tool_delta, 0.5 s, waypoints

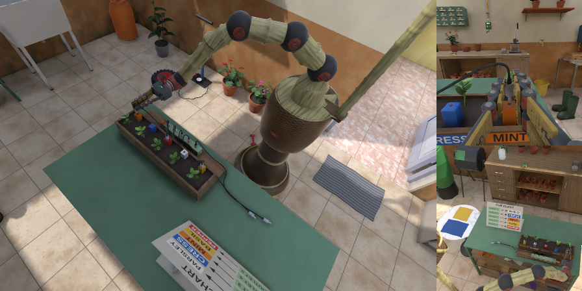R -319 750 684, -66 1 -75, -75 -3 66, 12. Base. Camera 920, 8 84 54, 100 -9 0

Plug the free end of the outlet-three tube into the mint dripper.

R490499500500500500488 B500500500
